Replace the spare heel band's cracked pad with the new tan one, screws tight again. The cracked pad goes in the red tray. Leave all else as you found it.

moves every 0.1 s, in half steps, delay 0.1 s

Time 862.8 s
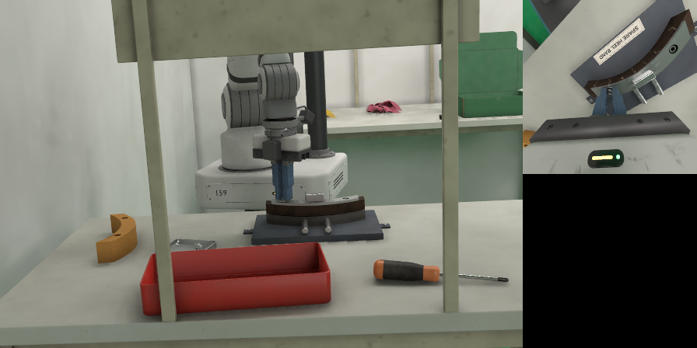C512 R509590593500600500588500452009e497460652

R500500498500370500500
R500500498500370500500
R500500498500370498500
R500500498500370498500
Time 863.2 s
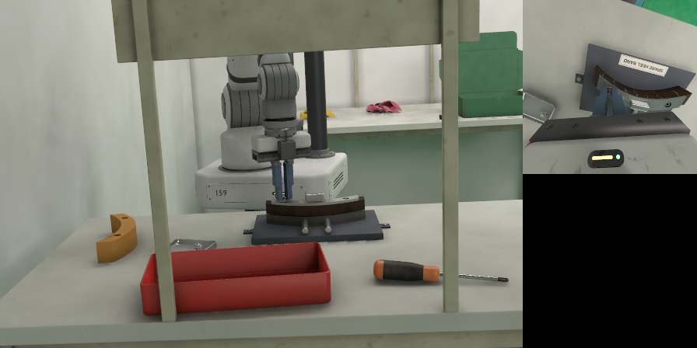C512 R509590593500600500592500539009e497460652

R500500498500370498500
R500500498500370498500
R502500498500370498500
R502500498500372498500
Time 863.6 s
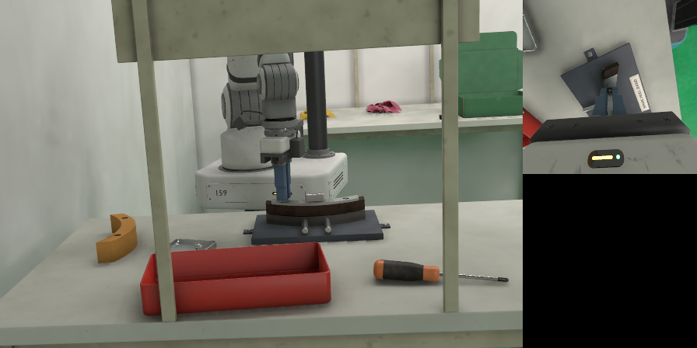C512 R509590593500600501527499596009e497460652

R500500500498372498500
R500500500498370498500
R500500500500370498500
R500500500500370500500
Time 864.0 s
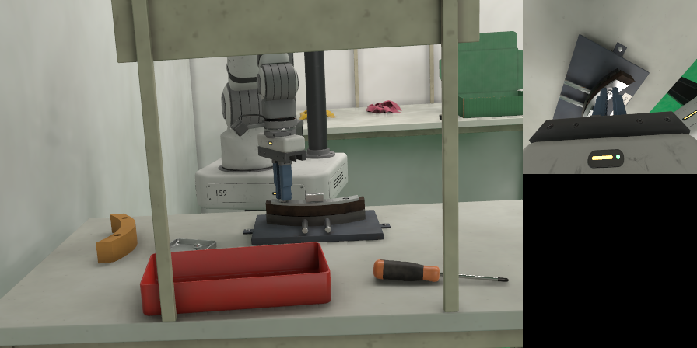C512 R509590593500600500442500581009e497460652

R500500500500398500500
R500500500500444500500
hold
hold
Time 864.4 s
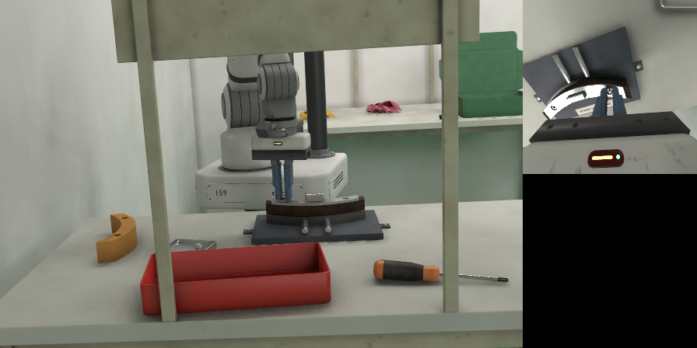C512 R509590593500600500403500526009e497460652

hold
R500500500500500500515
hold
hold
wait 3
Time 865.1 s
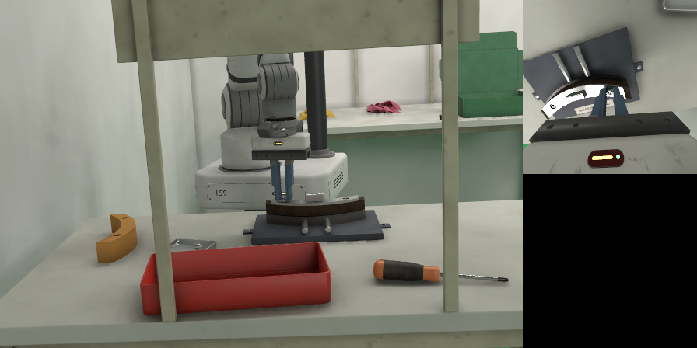C512 R509590593500600500403500525017e497460652

hold
hold
R500500500500528500500
R500500500500574500500
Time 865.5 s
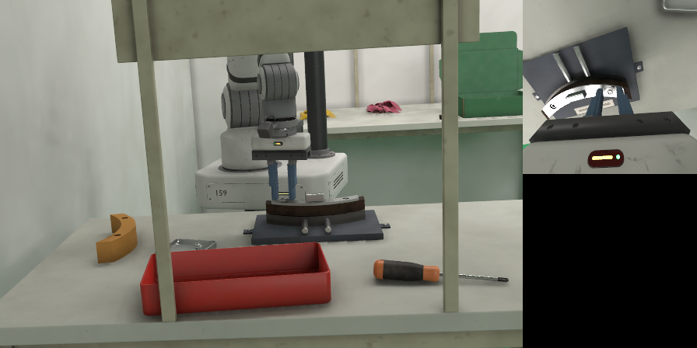C512 R509590593500600500403500526024e497460652

R500500500500612500500
R500500500500628502500
R500500500500630502500
R500500500500630502500
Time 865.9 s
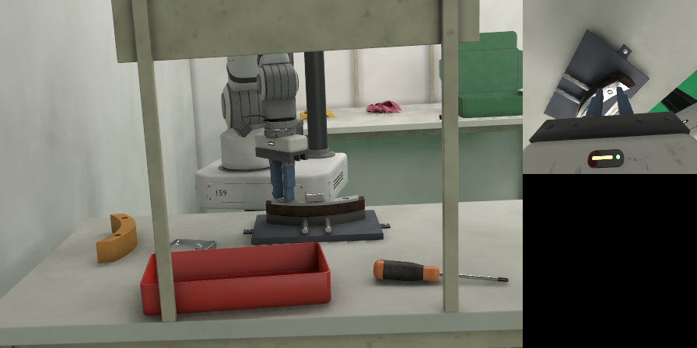C512 R509590593500600500448500585024e497460652

R500498500500630502500
R500498500500630502500
R500500500498628500500
R500500500498628500500
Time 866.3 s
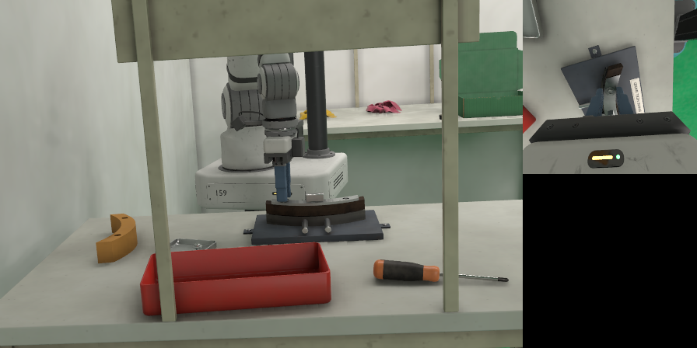C512 R509590593500600500534500594024e497460652

R500500500500630500500
R500500500500630502500
R500500500500630502500
R500500502500630500500
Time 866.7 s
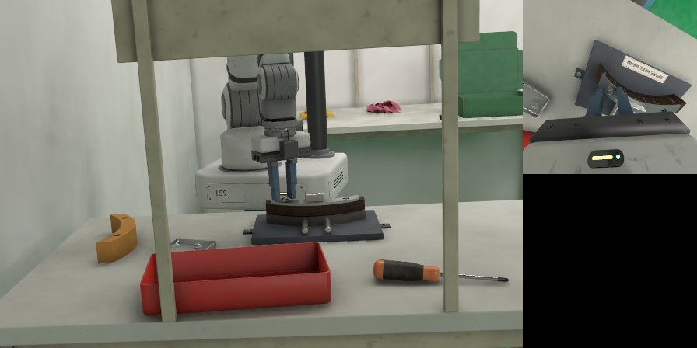C512 R509590593500600500595500532024e497460652

R500498500500630500500
R500500500500628500500
R500500500500628502500
R500500502500630502500
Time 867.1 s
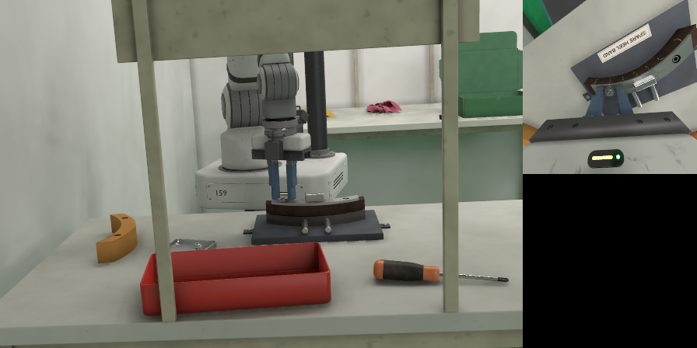C512 R509590593500600500585500447024e497460652

R500498500500630500500
R500500500498630500500
R500500500498630502500
R500500500500630502500
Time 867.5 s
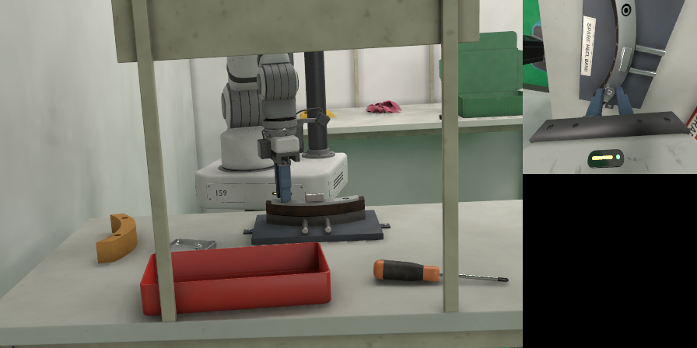C512 R509590593500600500511500401024e497460652

R500500500500628500500
R500500500500628500500
R500500500500602500500
R500498500500556500500
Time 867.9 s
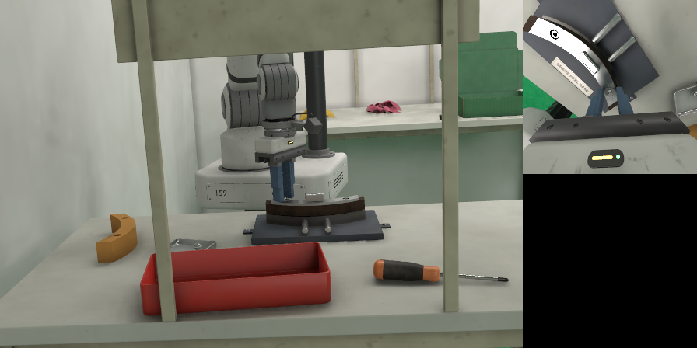C512 R509590593500600500430500429024e497460652

hold
hold
hold
R500500500500500502476
hold
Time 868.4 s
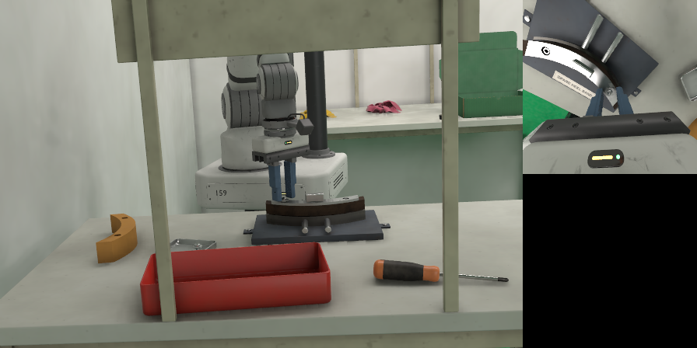C512 R509590593501600500421501439024e497460652

hold
hold
hold
hold
hold
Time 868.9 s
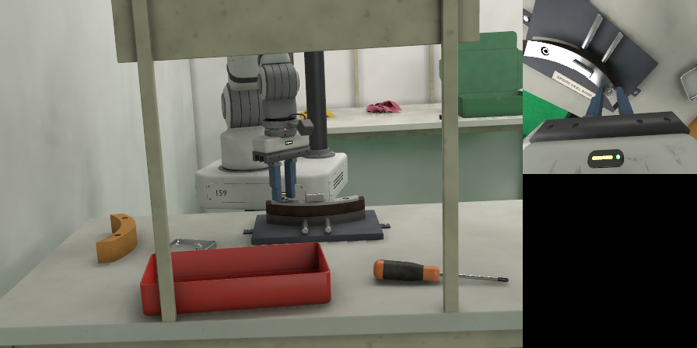C512 R509590593500600500420500439023e497460652

hold
hold
hold
R500500500500492500500
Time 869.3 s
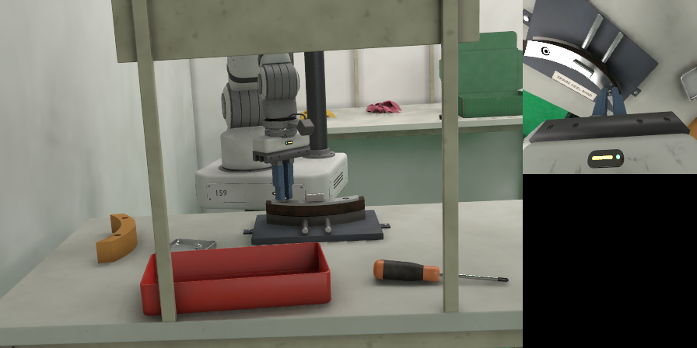C512 R509590593500600500420500439009e497460652

R500500500500450498500
R500500500500404498500
R500500500500376498500
R500500500500372500500
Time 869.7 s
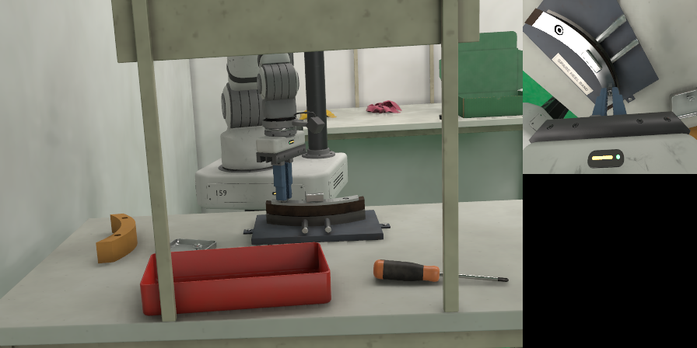C512 R509590593500600500453500412009e497460652

R500500500500370500500
R500500500500370498500
R500500498502370498500
R500500498502372500500
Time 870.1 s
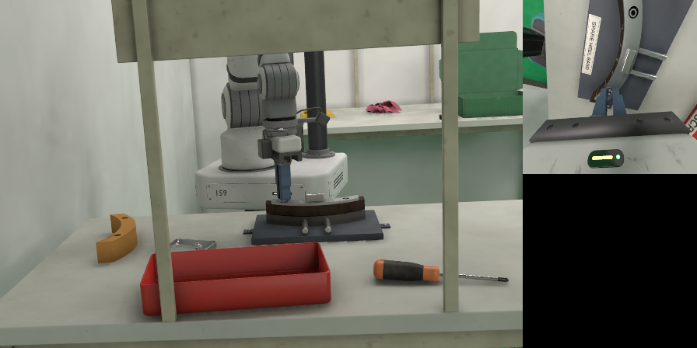C512 R509590593500600500540500408009e497460652

R500500498500370500500
R500500498500370498500
R500500498500370498500
R500500498500370498500
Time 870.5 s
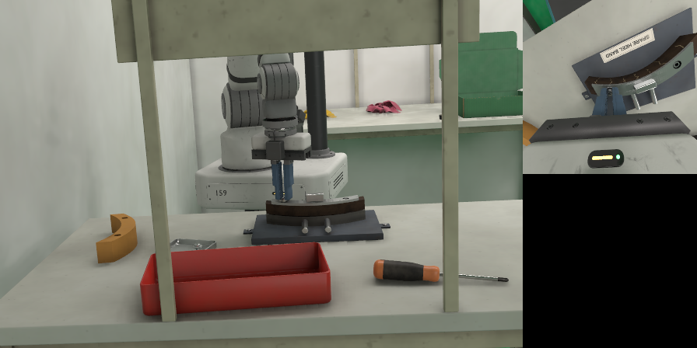C512 R509590593500600501596500473009e497460652

R500500498500370498500
R500500498500370498500
R500500498500372498500
R500500498500370498500
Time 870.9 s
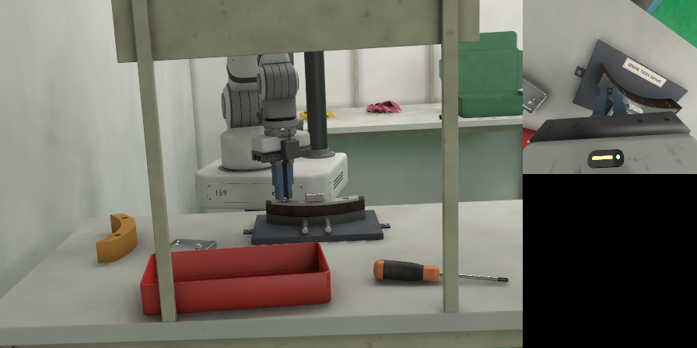C512 R509590593500600501581500559009e497460652

R500500498500370498500
R500500498500370498500
R500500498500372498500
R500500500498370500500
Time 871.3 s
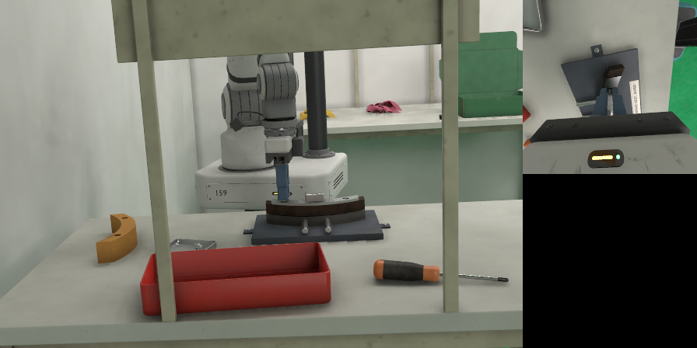C512 R509590593500600501505499600009e497460652

R500500500498370500500
R500500500500370498500
R500500500502370498500
R500500500500378498500
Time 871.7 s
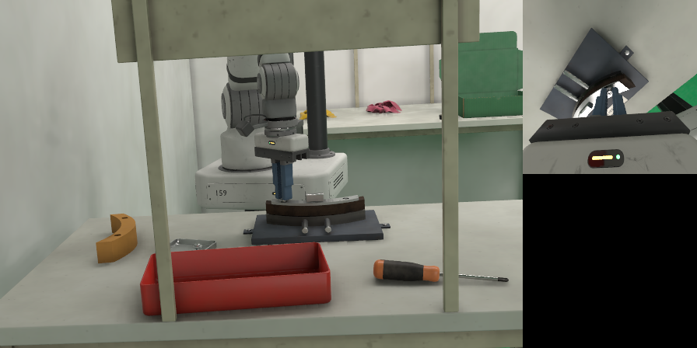C512 R509590593500600500425500566009e497460652

R500500500500420500500
hold
R500500500500494500500
hold
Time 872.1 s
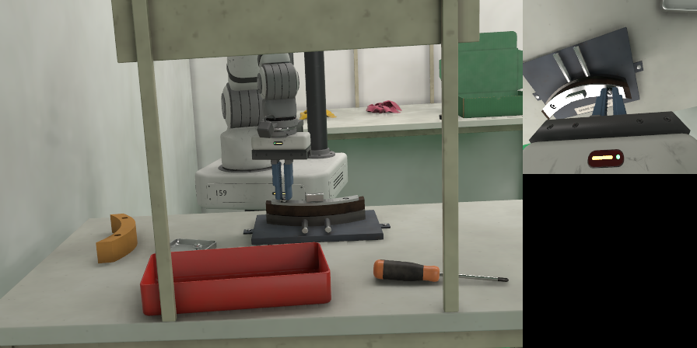C512 R509590593500600500403500525009e497460652

hold
R500500500500500500515
hold
hold
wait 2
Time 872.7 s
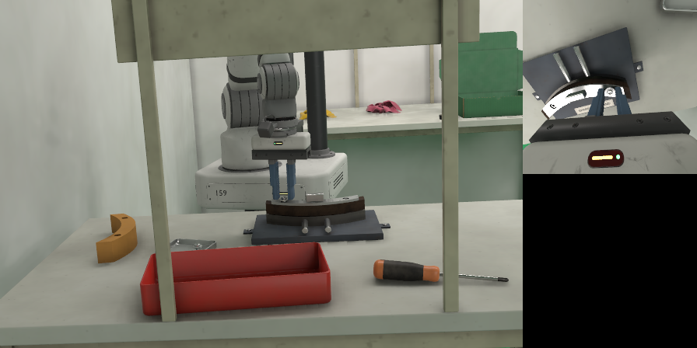C512 R509590593500600500403500525023e497460652

hold
R500500500500528500500
R500500500500574500500
R500500500500612500500
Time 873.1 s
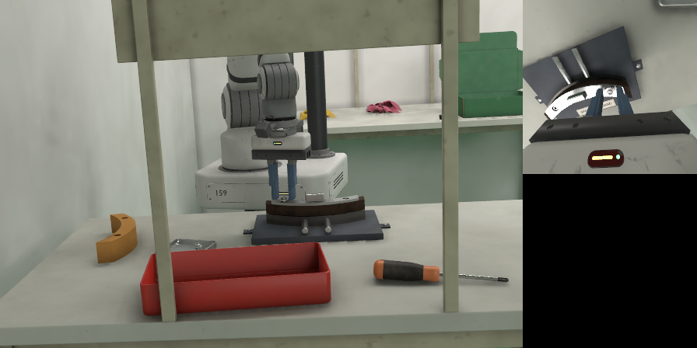C512 R509590593500600500407500537024e497460652

R500498500500628502500
R500498500500630502500
R500500500498630502500
R500500500498630500500
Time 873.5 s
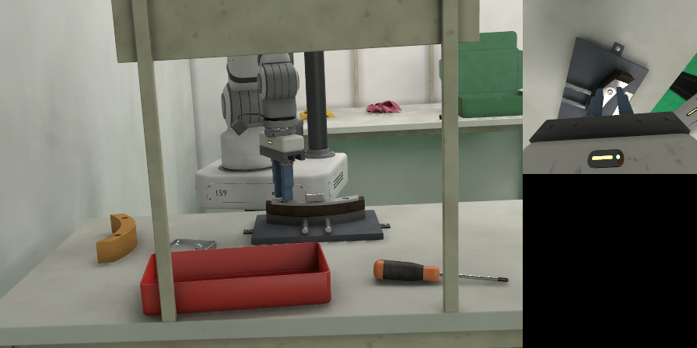C512 R509590593500600500468500595024e497460652

R500500500500630500500
R500500500500628500500
R500500500500628502500
R500500500500630502500
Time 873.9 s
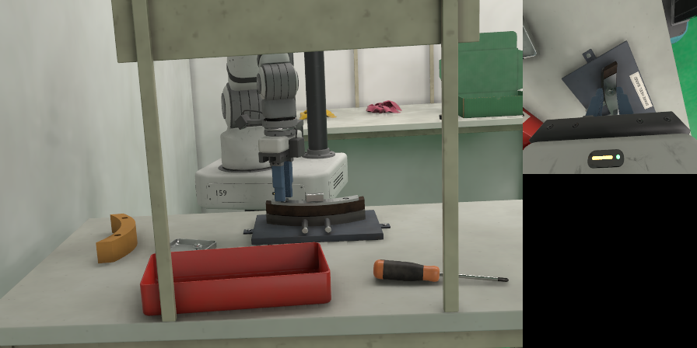C512 R509590593500600500554500584024e497460652

R500500500500630500500
R500500500500630500500
R500498500500630500500
R500498500500630502500
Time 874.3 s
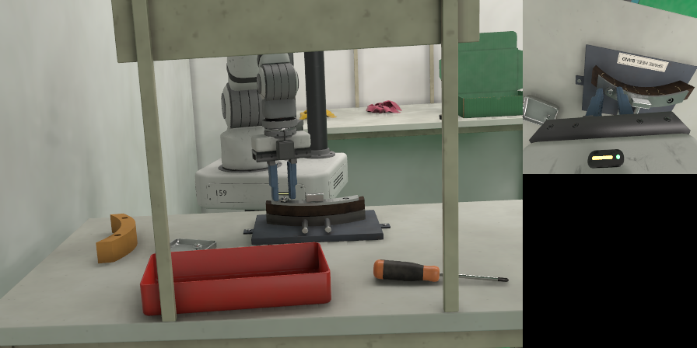C512 R509590593500600500599500511024e497460652

R500500500500630502500
R500500500500628502500
R500500502498628500500
R500500502498630500500
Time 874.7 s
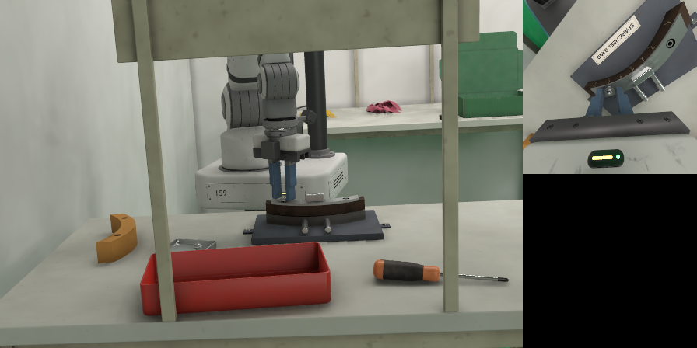C512 R509590593500600500571500429024e497460652

R500500500500630500500
R500500498500630500500
R500500500500630502500
R500498502500602502500
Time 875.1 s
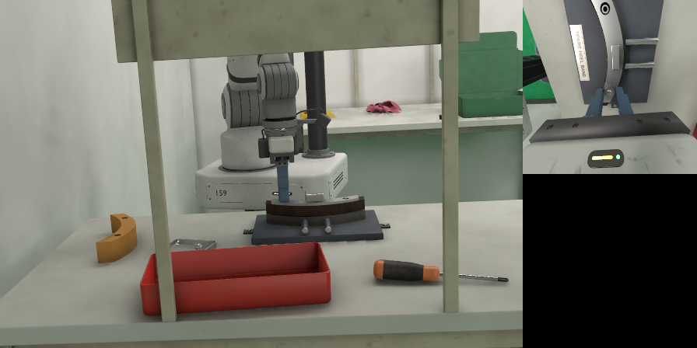C512 R509590593500600500488500401024e497460652

R500498500500554500500
R500500500
R500500500500502500500
hold
